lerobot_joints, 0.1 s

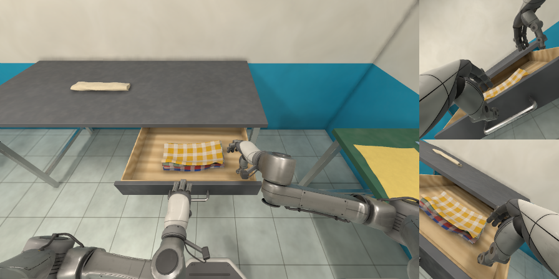R joints 27 49 -63 132 0 -65 77, 517 -99 832, 19 25 -95, 94 22 25, 74, tips 11 6 134, 25 96 135, 7 96 135, -11 97 132. L joints 17 34 -93 126 -60 -98 91, 382 79 806, 62 0 -78, -78 0 -62, 49, tips 13 -18 134, 25 -82 135, 7 -83 135, -12 -83 132. Torso joints 691. Base. Head 0 48. Camera 132 0 1388, 67 0 -74, 0 -100 0
{"right_j1.pos": 26.9, "right_j2.pos": 49.1, "right_j3.pos": -62.7, "right_j4.pos": 132.5, "right_j5.pos": 0.0, "right_j6.pos": -64.8, "right_j7.pos": 77.1, "right_grip.pos": 71, "right_thumb_x.pos": 11.3, "right_thumb_y.pos": 5.9, "right_thumb_z.pos": 134.1, "right_index_x.pos": 25.2, "right_index_y.pos": 96.0, "right_index_z.pos": 135.4, "right_middle_x.pos": 6.7, "right_middle_y.pos": 96.1, "right_middle_z.pos": 135.2, "right_ring_x.pos": -11.4, "right_ring_y.pos": 96.8, "right_ring_z.pos": 131.5, "left_j1.pos": 17.5, "left_j2.pos": 34.4, "left_j3.pos": -92.6, "left_j4.pos": 126.5, "left_j5.pos": -60.4, "left_j6.pos": -97.9, "left_j7.pos": 91.4, "left_grip.pos": 47, "left_thumb_x.pos": 13.2, "left_thumb_y.pos": -17.9, "left_thumb_z.pos": 133.9, "left_index_x.pos": 24.6, "left_index_y.pos": -82.4, "left_index_z.pos": 135.5, "left_middle_x.pos": 6.7, "left_middle_y.pos": -82.9, "left_middle_z.pos": 135.2, "left_ring_x.pos": -11.7, "left_ring_y.pos": -83.3, "left_ring_z.pos": 131.8, "t1.pos": 690.7, "forward.pos": 0.0, "left.pos": 0.0, "turn_left.pos": 0.0, "pan.pos": 0.0, "tilt.pos": 48.0}

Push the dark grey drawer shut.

{"right_j1.pos": 26.9, "right_j2.pos": 49.1, "right_j3.pos": -62.7, "right_j4.pos": 132.4, "right_j5.pos": 0.0, "right_j6.pos": -64.8, "right_j7.pos": 77.1, "right_grip.pos": 72, "right_thumb_x.pos": 11.0, "right_thumb_y.pos": 5.4, "right_thumb_z.pos": 133.3, "right_index_x.pos": 25.2, "right_index_y.pos": 95.6, "right_index_z.pos": 135.3, "right_middle_x.pos": 6.7, "right_middle_y.pos": 95.7, "right_middle_z.pos": 135.2, "right_ring_x.pos": -11.4, "right_ring_y.pos": 97.0, "right_ring_z.pos": 131.5, "left_j1.pos": 15.1, "left_j2.pos": 34.5, "left_j3.pos": -94.7, "left_j4.pos": 120.5, "left_j5.pos": -67.1, "left_j6.pos": -96.6, "left_j7.pos": 96.7, "left_grip.pos": 35, "left_thumb_x.pos": 14.2, "left_thumb_y.pos": -29.9, "left_thumb_z.pos": 131.9, "left_index_x.pos": 24.6, "left_index_y.pos": -76.4, "left_index_z.pos": 134.5, "left_middle_x.pos": 6.7, "left_middle_y.pos": -80.9, "left_middle_z.pos": 134.1, "left_ring_x.pos": -11.7, "left_ring_y.pos": -79.3, "left_ring_z.pos": 130.8, "t1.pos": 690.7, "forward.pos": -0.1, "left.pos": 0.0, "turn_left.pos": 0.0, "pan.pos": -0.1, "tilt.pos": 47.9}
